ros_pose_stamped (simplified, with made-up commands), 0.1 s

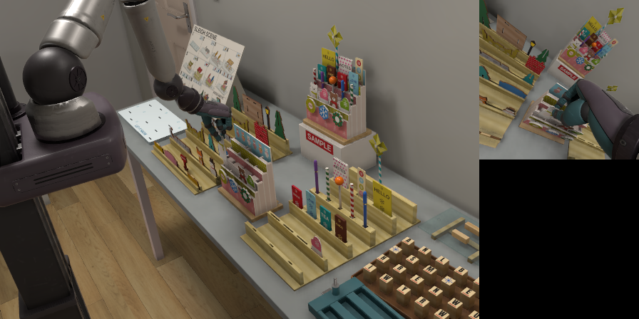R 442 279 194, 6 1 -100, 99 9 6, 0, tips 15 39 125, 17 52 125, 6 44 67, -10 41 59, -22 40 54. Base. Camera 81 -1037 917, 25 82 -51, 92 -36 -13
pose: {position: {x: 0.4417, y: 0.2793, z: 0.1937}, orientation: {x: 0.673, y: 0.739, z: 0.023, w: 0.019}}
gripper: {position: 0.0000}
thumb: {thumb_x: 0.0151, thumb_y: 0.0389, thumb_z: 0.1246}
index: {index_x: 0.0167, index_y: 0.0518, index_z: 0.1254}
middle: {middle_x: 0.0061, middle_y: 0.0445, middle_z: 0.0666}
ring: {ring_x: -0.0095, ring_y: 0.0411, ring_z: 0.0590}
little: {little_x: -0.0216, little_y: 0.0405, little_z: 0.0539}
base: {forward: 0.0000, left: 0.0000, turn_left: 0.000}

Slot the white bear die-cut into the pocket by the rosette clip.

pose: {position: {x: 0.4431, y: 0.2779, z: 0.1827}, orientation: {x: 0.688, y: 0.724, z: 0.037, w: 0.029}}
gripper: {position: 0.0001}
thumb: {thumb_x: 0.0159, thumb_y: 0.0444, thumb_z: 0.1231}
index: {index_x: 0.0176, index_y: 0.0462, index_z: 0.1240}
middle: {middle_x: 0.0061, middle_y: 0.0445, middle_z: 0.0665}
ring: {ring_x: -0.0096, ring_y: 0.0412, ring_z: 0.0587}
little: {little_x: -0.0213, little_y: 0.0405, little_z: 0.0540}
base: {forward: 0.0001, left: 0.0000, turn_left: 0.000}
